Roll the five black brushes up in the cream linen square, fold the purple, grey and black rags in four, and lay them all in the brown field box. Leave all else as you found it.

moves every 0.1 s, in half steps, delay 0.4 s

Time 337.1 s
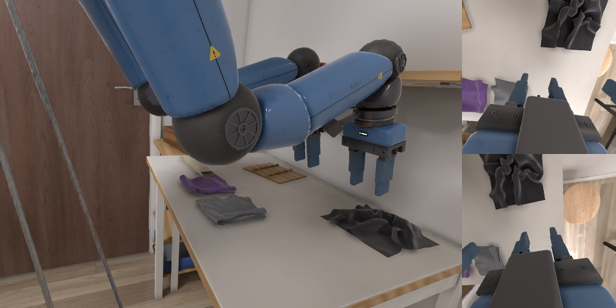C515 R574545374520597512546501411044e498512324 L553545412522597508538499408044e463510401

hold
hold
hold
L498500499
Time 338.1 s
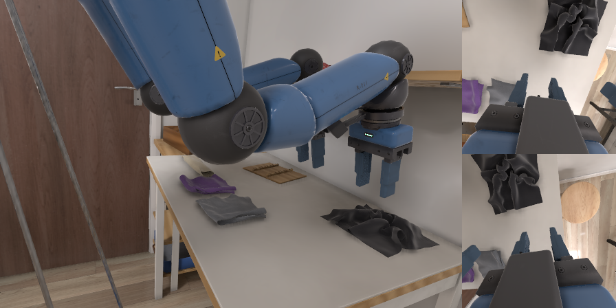C515 R576546373521597512542502409044e500512324 L555546412523597508541498409044e465510401

R500538500e500540500 L500538500e502540501
R500538500e500540500 L500536500e502540501
R498540499e498542499 L498538499e500540500
R498538499e500540500 L500538500e500540500
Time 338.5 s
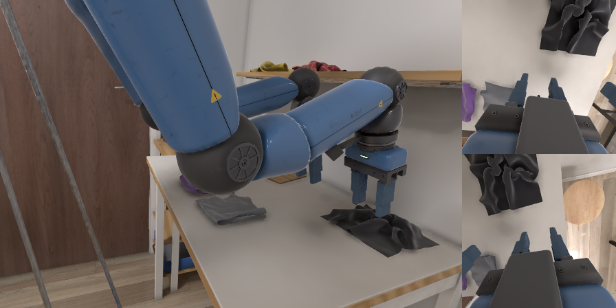C515 R576557373521597512542502409044e499520323 L555557412523597508541498409044e464518401

R500538500e500540500 L500538500e502540501
R500536500e502540501 L500536500e502540501
R500526500e504538502 L498526499e504538502
L500510500
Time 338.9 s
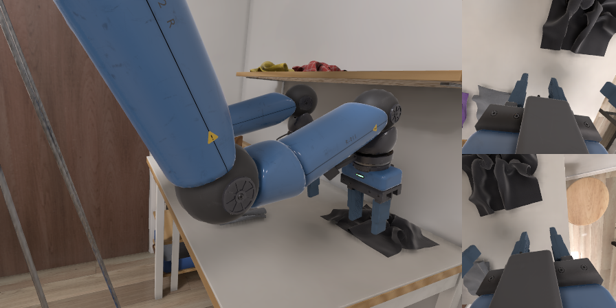C515 R576566373521597512542502409044e499529323 L555566412523597508541498409044e464527401

R500500500
hold
hold
hold
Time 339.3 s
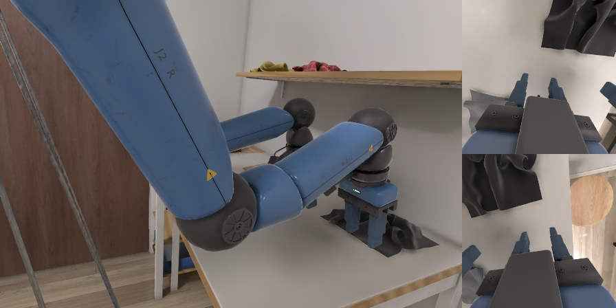C515 R576573373521597512542502409044e500538324 L555573412523597508541498409044e465536401

R505502503 L504502502499500502500
R511502505498500504500 L510502503498500504500
R518502509497500505500 L520502506496500507500
R523504512496500507500 L527504509495500509500
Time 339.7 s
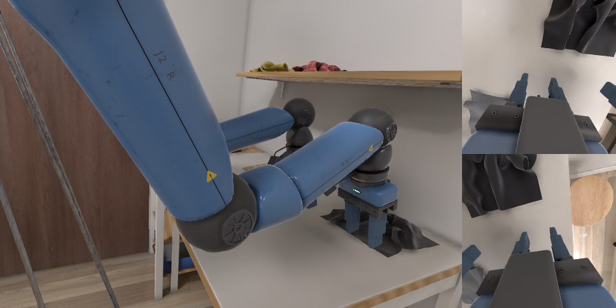C515 R576572373521597512542502409044e500538324 L555572412523597508541498409044e465536401

R530506515495500511500 L530506511495498511500
R534504517495500511500 L535506511495498511500
R534504517495498511500 L537504512495500511500
R534504517495498511500 L535504511495500511500
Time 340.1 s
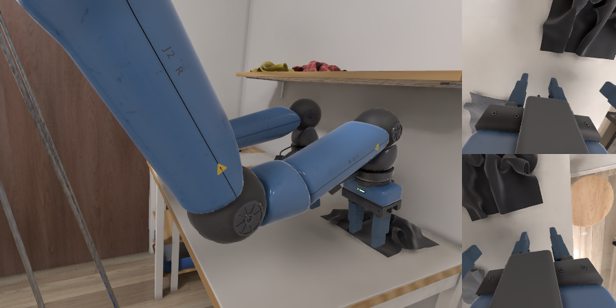C515 R579573375518598510542502409044e503536325 L558573413519598507542498409044e468534401

R530504515496500512500 L530504511495500511500
R527504514497500510500 L527502509495500509500
R520502510497500505500 L521502506496500507500
R510498507498500504500 L514500503
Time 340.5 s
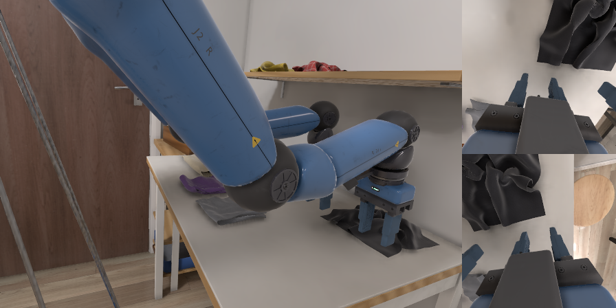C515 R585574378510599507543501409044e512528331 L565574415512599503542498409044e479525404

R503498504
L500498500500500500500
hold
hold
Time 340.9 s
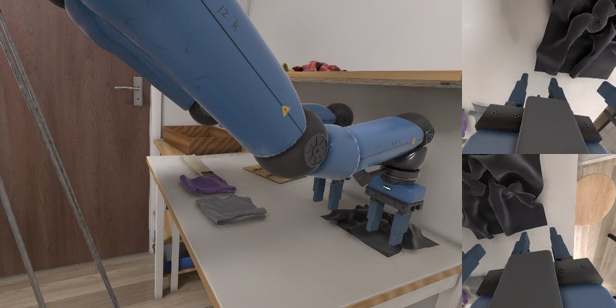C515 R591575381503600503542502409044e521518336 L571575417504600499543498410044e489514407

hold
hold
R500500500
R502500501
hold
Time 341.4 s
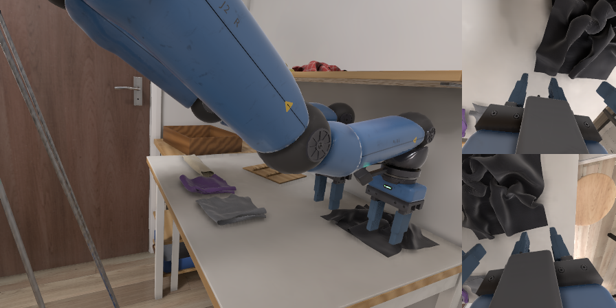C515 R591575382502600503542502409044e522517337 L572575417504600499543498410044e490512407

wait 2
R500504500 L502504501500500500492
R502508501499500502500 L504508502497500501500
R504512500498500504500 L506512501495500502500
R506514501498500504500 L506516501495502502500
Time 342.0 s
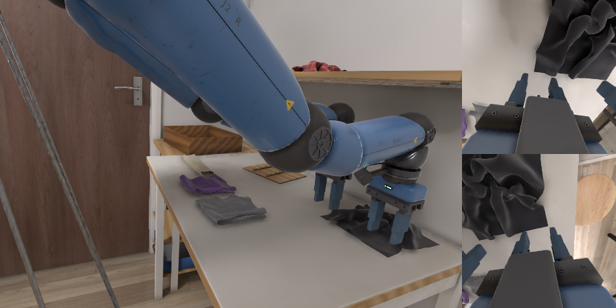C515 R592575382502600503542502410044e523516337 L572575417504600499543498410044e490512407

R506516501498500504500 L507516504
R506516501 L505516503497500501500
R504514500 L504514502
R500514500 L502512501
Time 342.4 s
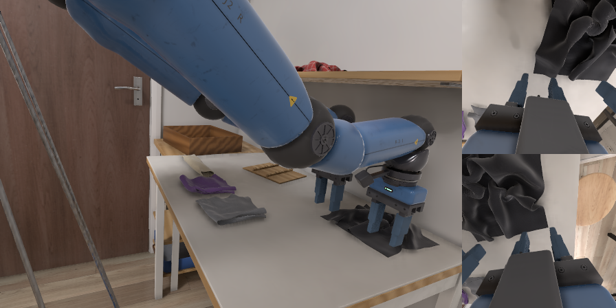C515 R592577382501600503542502409044e524514338 L573577417503600497543496410037e492510408

R502512501 L500512500
R502512501 L500512500
R500510500 L503508499
R500506500 L503504499
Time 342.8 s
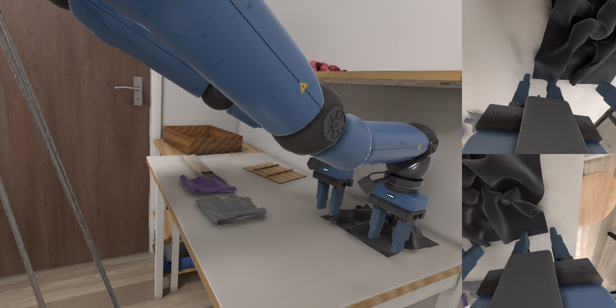C515 R594581382499600502542502409044e527510339 L574581418502600495542495409036e496504409

R500502500 L500502500
hold
hold
hold
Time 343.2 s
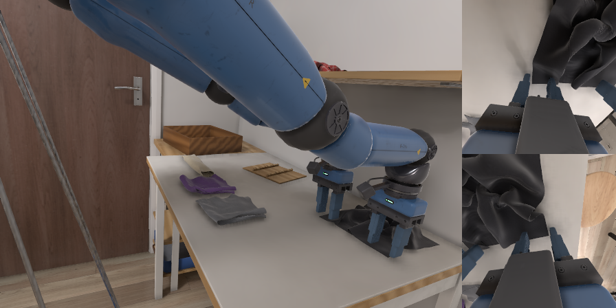C515 R594584382499600502542502409044e528509339 L574583418502600495542495409036e497501409

R500502500 L500504500
R500506500 L501510498
R500506500 L499510497
hold
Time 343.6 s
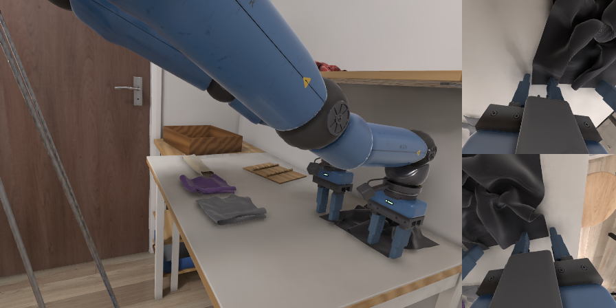C515 R594584382499600502542502409044e528509339 L574584418502600495542495409036e498500409

L498502499
hold
hold
hold
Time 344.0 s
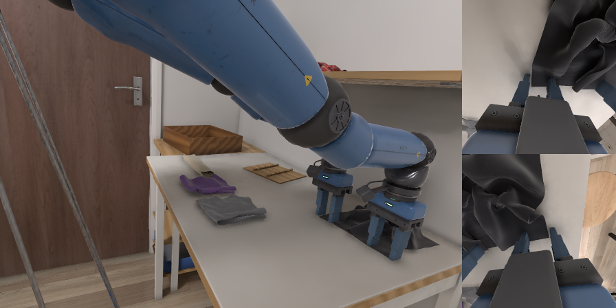C515 R594585382499600502542502409044e528508340 L574585418502600495542495409037e500496409

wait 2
L500502500
Re498508499 Le502502501
Le496522500
Le489534499
Le487532498
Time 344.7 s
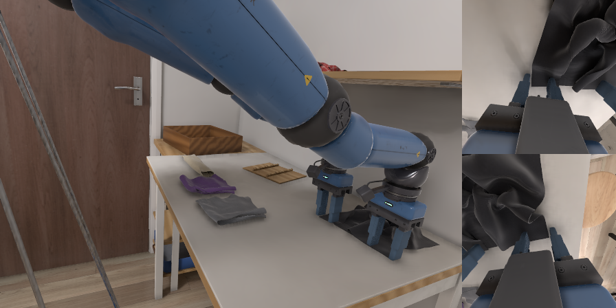C515 R594585382499600502542502409044e528508340 L574585418502600495542495409036e500496409

Le491528500
Le493524501
Le494522499
Le496520500
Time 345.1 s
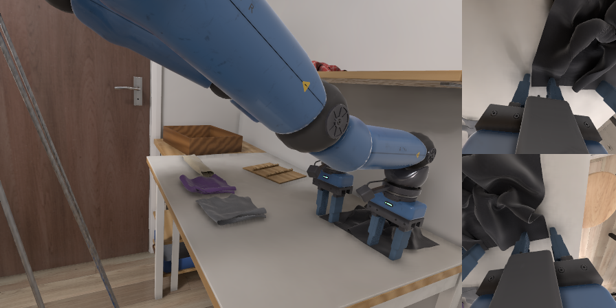C515 R594585382499600502542502409044e528510340 L574585418502600495542495409036e499499409

hold
Re500510500 Le496516500
hold
Re500510500 Le496516500
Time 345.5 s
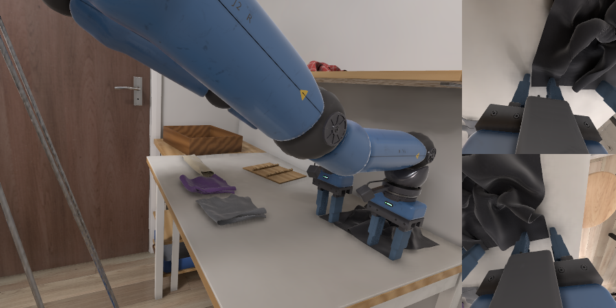C515 R594585382499600502542502409044e527512339 L574585418502600495542495409036e497504409

hold
Re500510500 Le497512501
hold
hold
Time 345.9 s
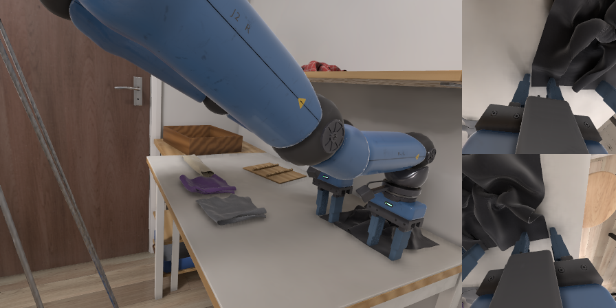C515 R594585382499600502542502409044e527514339 L574585418502600495542495409036e496507409

hold
hold
hold
hold
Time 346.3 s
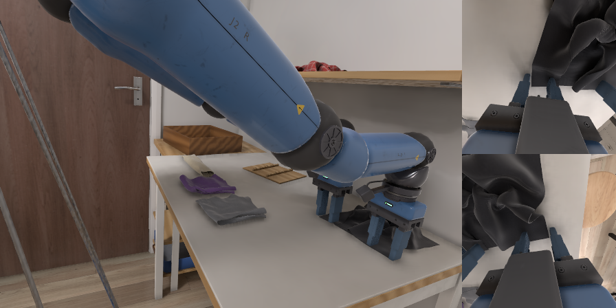C515 R594585382499600502542502409044e527516339 L574585417502600495542495409036e496510409

R500502500 L500504500
R500506500 L500506500
R500508500
R500508500 L500508500
hold
R500508500499500502494 L500508500500500500494
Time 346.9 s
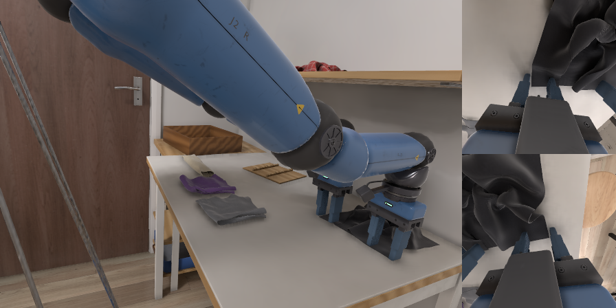C515 R594585382499600502542502409044e527516339 L574585417502600495542495409036e496509409

hold
hold
R500508500498500499500
hold
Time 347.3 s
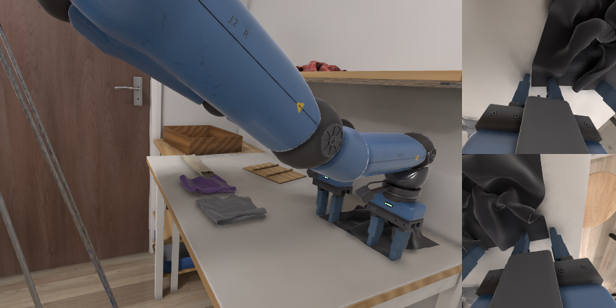C515 R594585382499600502543502410044e527516339 L574585417502600496542495409036e496509409

hold
hold
R499510497
hold
